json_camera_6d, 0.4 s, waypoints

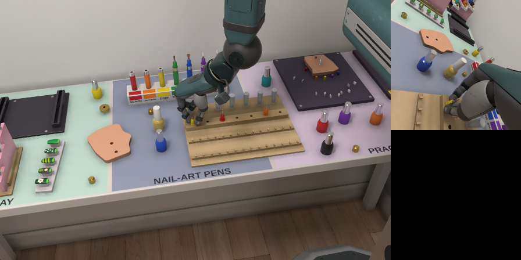R -7 -27 966, 5 73 68, -90 -26 34, 0, tips 15 35 125, 16 57 126, 7 43 74. Base. Camera 674, -5 -73 -68
{"arm": {"position": [-0.007, -0.027, 0.966], "rotation": [-0.424, 0.633, -0.648, -0.904, -0.258, 0.340], "gripper": 0.000, "thumb": [0.015, 0.035, 0.125], "index": [0.016, 0.057, 0.126], "middle": [0.007, 0.043, 0.074]}, "base": [0.000, 0.000, 0.000]}

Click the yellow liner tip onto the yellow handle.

{"arm": {"position": [-0.007, -0.028, 0.966], "rotation": [-0.425, 0.634, -0.646, -0.904, -0.258, 0.341], "gripper": 0.001, "thumb": [0.016, 0.047, 0.120], "index": [0.018, 0.046, 0.121], "middle": [0.007, 0.043, 0.071]}, "base": [0.000, 0.000, 0.000]}
